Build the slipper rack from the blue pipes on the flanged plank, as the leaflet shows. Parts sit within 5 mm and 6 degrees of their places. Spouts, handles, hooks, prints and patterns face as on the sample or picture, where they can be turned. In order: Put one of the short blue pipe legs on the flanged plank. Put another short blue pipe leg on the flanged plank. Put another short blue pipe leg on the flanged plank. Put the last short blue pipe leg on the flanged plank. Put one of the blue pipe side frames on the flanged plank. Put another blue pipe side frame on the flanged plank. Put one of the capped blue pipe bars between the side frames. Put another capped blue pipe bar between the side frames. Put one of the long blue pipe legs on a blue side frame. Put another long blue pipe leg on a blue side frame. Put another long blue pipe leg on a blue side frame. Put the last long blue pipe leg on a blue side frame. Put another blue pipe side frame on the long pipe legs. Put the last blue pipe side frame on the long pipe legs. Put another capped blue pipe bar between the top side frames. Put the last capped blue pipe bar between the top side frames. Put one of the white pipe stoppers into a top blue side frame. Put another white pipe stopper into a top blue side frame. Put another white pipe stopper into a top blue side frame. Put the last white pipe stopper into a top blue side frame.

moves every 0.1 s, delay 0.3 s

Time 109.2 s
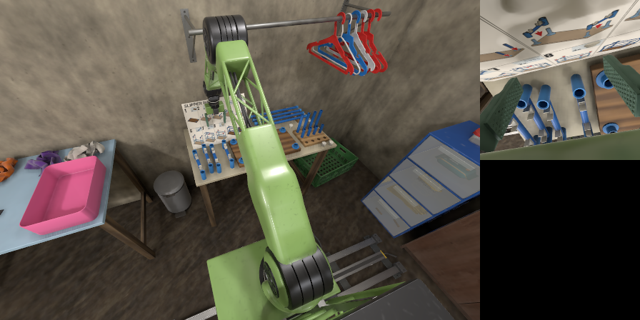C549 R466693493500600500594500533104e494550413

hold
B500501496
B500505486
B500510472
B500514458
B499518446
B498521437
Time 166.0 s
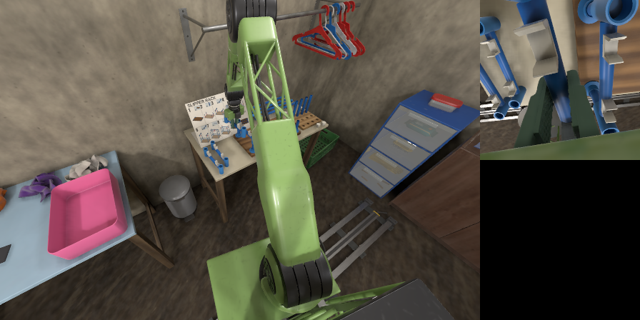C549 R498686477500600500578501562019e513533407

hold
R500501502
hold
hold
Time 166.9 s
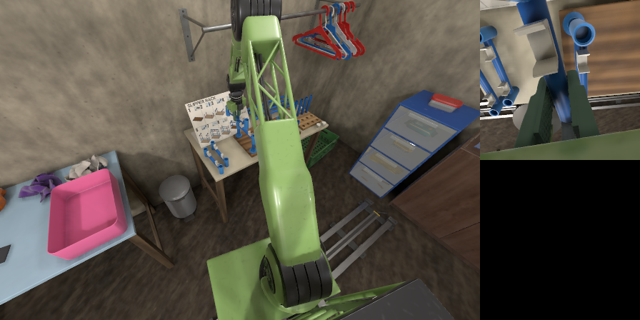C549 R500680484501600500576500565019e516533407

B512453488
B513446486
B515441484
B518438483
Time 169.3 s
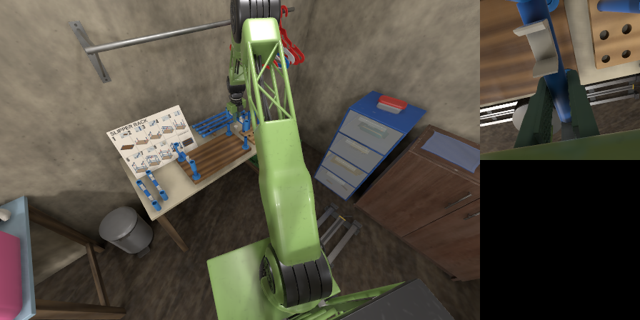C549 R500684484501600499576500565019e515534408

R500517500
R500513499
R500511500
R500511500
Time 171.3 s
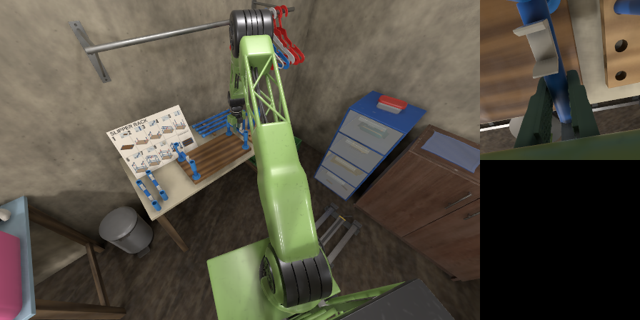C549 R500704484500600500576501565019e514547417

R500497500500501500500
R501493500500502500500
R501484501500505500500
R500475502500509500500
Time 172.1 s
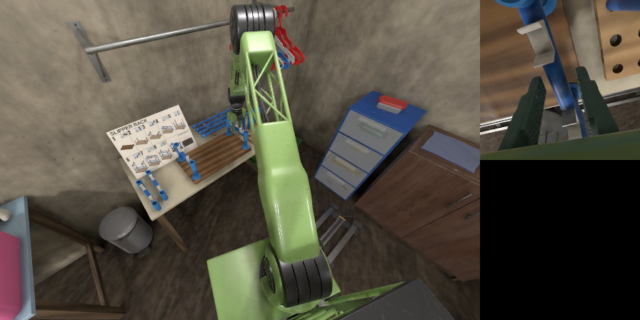C549 R500697484500600500581501559038e514543414

R492489522500519500500
R491497525500519500500
R489503528500518500500
R488504528500518500500
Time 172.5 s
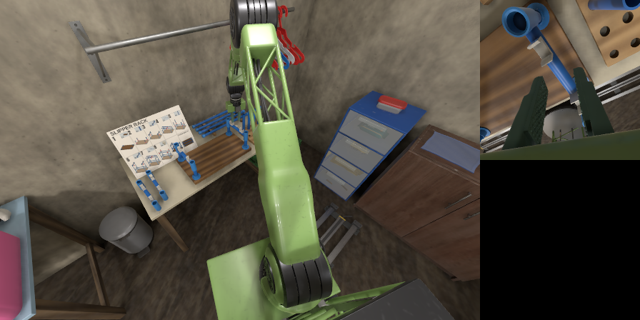C549 R498685490500600500594500535032e515538411

R487504527500519500500
R486504526500519500500
R486504526500519500500
R486504526501519500500
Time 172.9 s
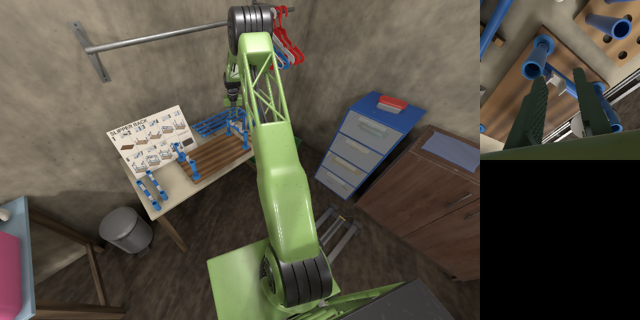C549 R494685501500600500600500508032e512546416

R487503526501519500500
R488503526500519500500
R489504526500518500500
R489507525501518500500
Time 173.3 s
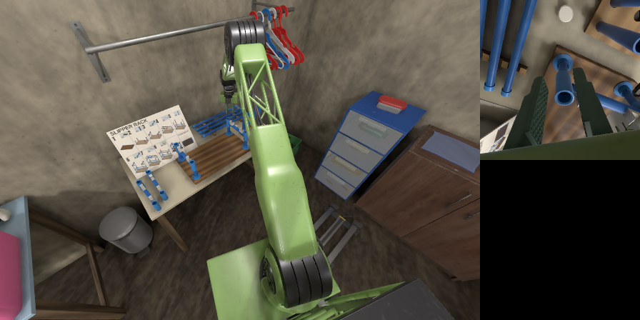C549 R487686512500600500598500479032e509556421

R490511522501519500500
R492516519500519500500
R494521515500518500500
R495525511501517500500
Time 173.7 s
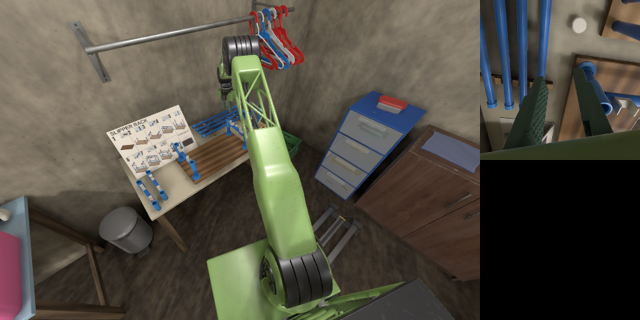C549 R482688524500600500588500452032e506567426

R497523506501513500500
R499518503500508500500
R500511501500505500500
hold
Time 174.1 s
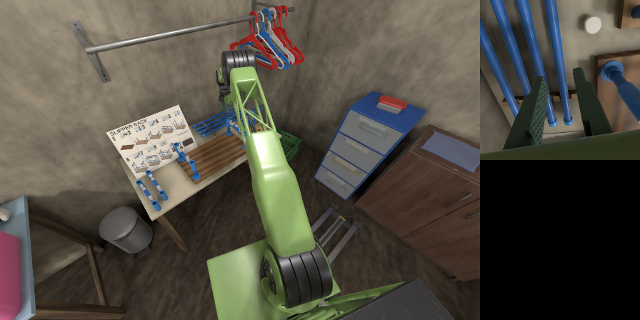C549 R479697530500600500571500430032e504580431

hold
hold
hold
hold
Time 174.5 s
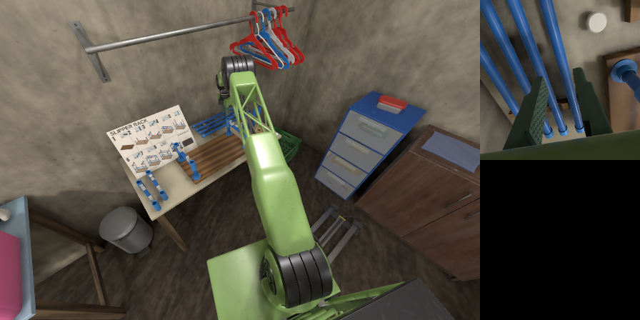C549 R479702531500600500565500424032e503584433

R499500500
hold
R499500499
hold
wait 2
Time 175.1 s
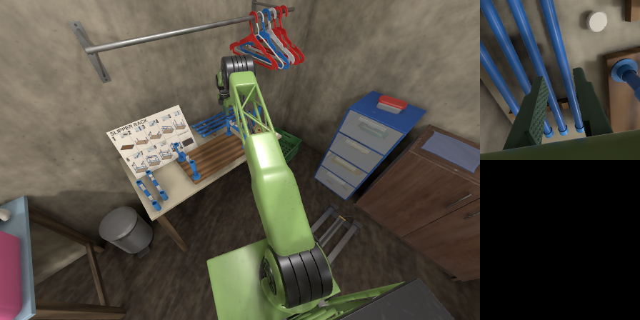C549 R479702531500600500565500424032e503584432

R500505500
R500512500
R500523500
R500530500
R500535501
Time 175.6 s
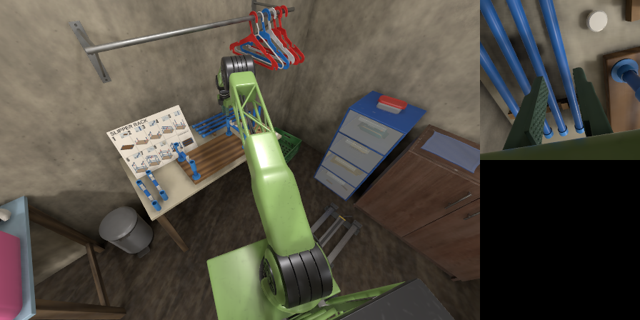C549 R479703531500600500565500424032e503584433

R500535501
R501535500
R501532500
R500525500
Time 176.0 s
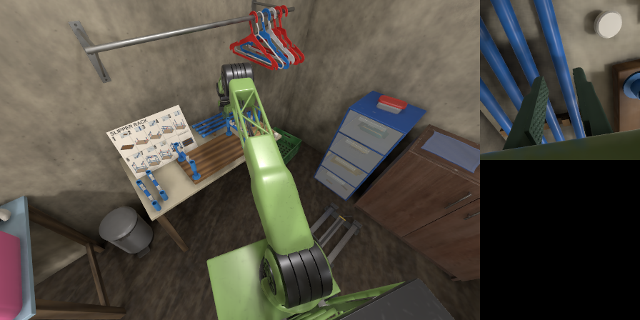C549 R479717531500600500565500424032e503592435

R500516500
R500507499
R500502500
hold
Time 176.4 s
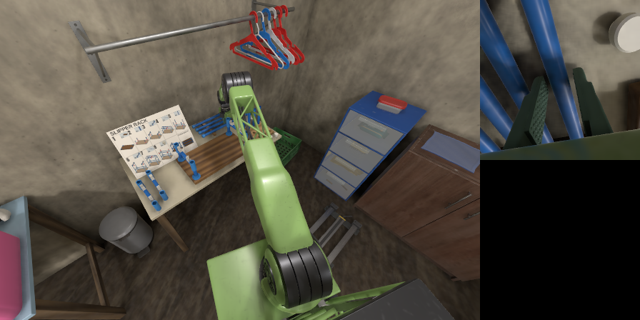C549 R479729531500600500565500424032e502601437

R500500500500500500468
hold
hold
hold
hold
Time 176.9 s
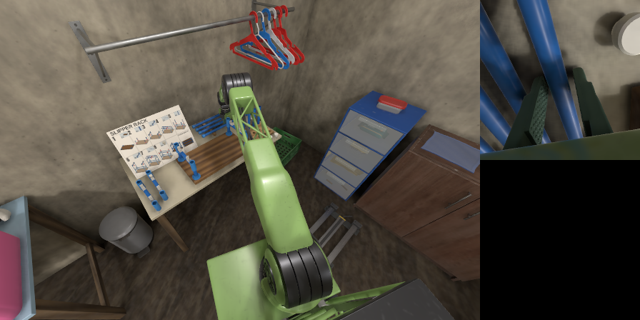C549 R479730531500600500565500424031e502603438

hold
hold
hold
hold
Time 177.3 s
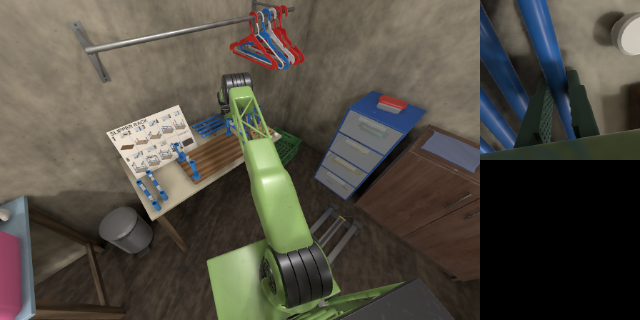C549 R479730531500600500565500424019e502603438

hold
R500498500
R500494500
R500487500
R499476499
R499465496
R497457490
R495453483
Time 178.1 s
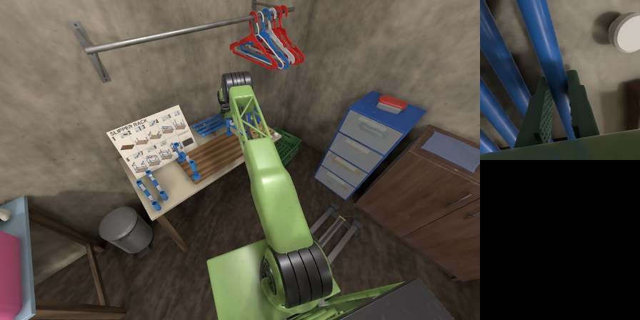C549 R479727531500600500565500424019e502600437

R492456475
R490460468
R488466462
R488471458
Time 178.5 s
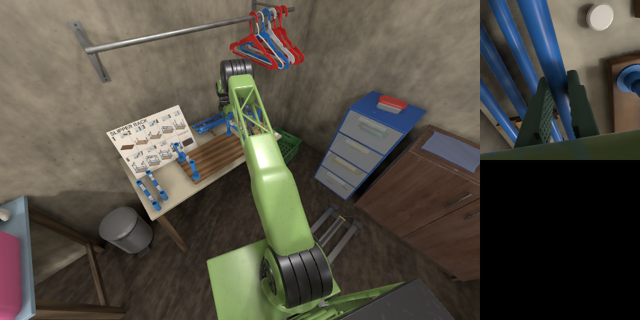C549 R478710527500600500565500424019e502584432

R489475456
R491477454
R495479452
R499482451
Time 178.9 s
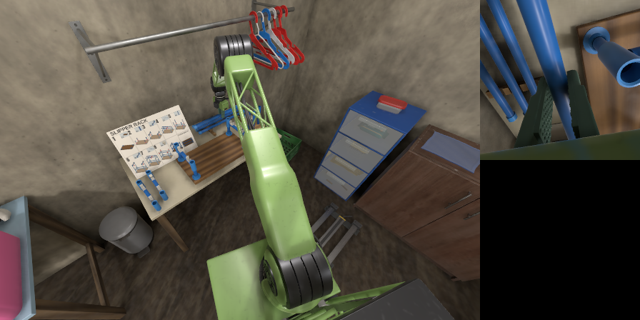C549 R473695511500600500565500424019e499562422

R504488450
R506494449
R504500448
R501504448
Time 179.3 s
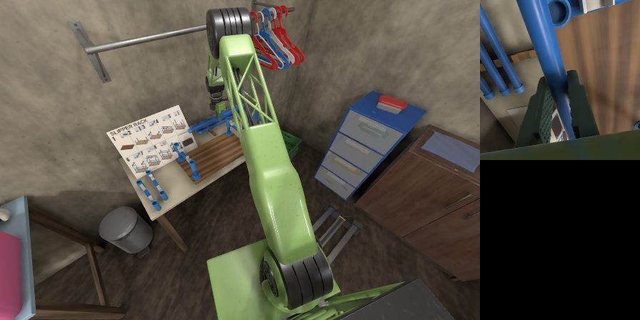C549 R471686490500600501565500424019e497544410

R499506448
R499508449
R498509454
R498509460
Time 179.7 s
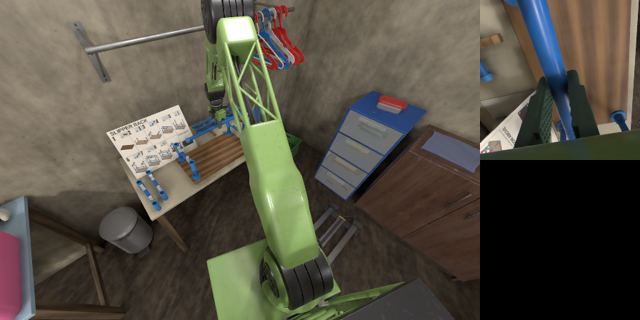C549 R472685468500600500565500424019e497531400

R499508472
R500506484
R500504493
hold
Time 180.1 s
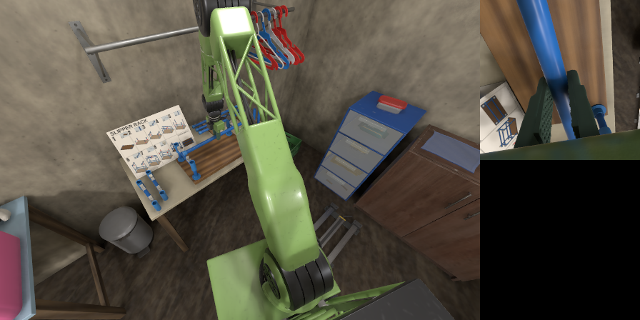C549 R472689448500600500565500424019e494526394

hold
hold
R499504501
R499508501
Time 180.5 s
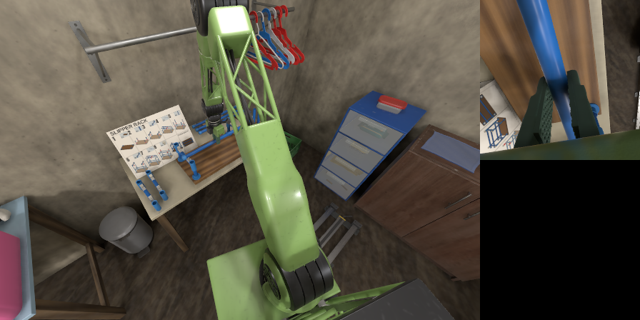C549 R472691443500600500565500424019e493525393

R500511500
R500510500
R500510500
R500509500
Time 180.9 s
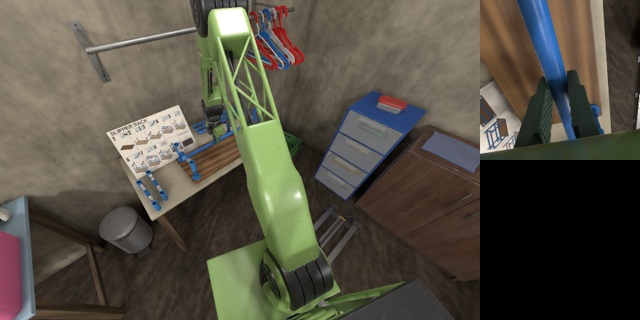C549 R472693443500600500565500424019e492527394

R500505500
hold
R500501500
hold
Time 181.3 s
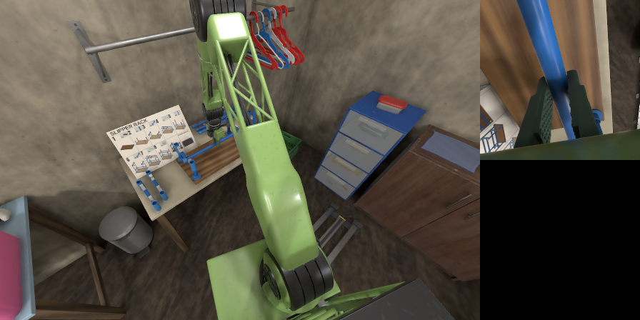C549 R472697443500600500565500424019e491530397

R500501500501500500513
hold
R500501500500500500500
hold
R500499500
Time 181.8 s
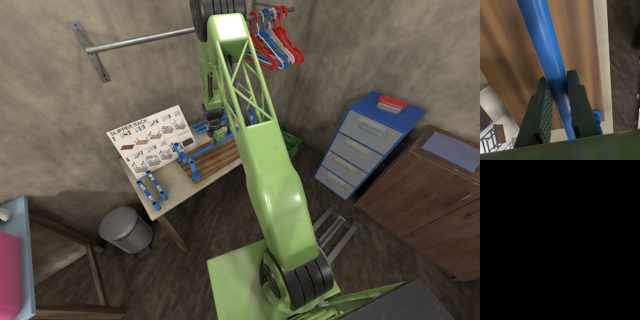C549 R472697443500600500565500424021e491530397

R500494500
R500488501
R501479504
R501473509
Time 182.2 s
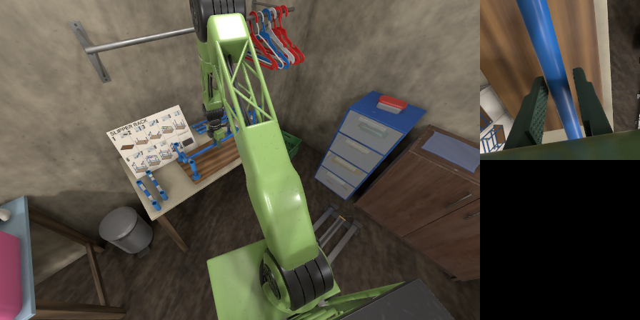C549 R472697443500600500565500424032e491530397

R501475519
R501484530
R502498541
R503506547
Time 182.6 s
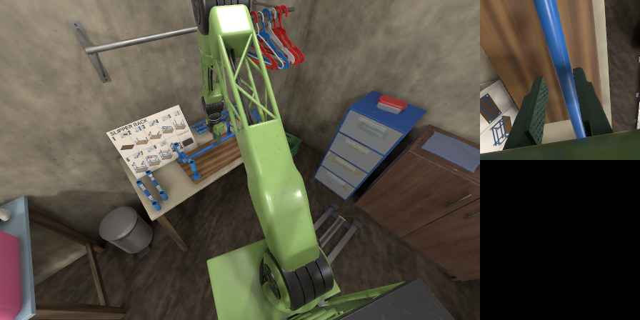C549 R472688447500600500565500424032e493525393

R501511549
R499512549
R497512550
R495511551
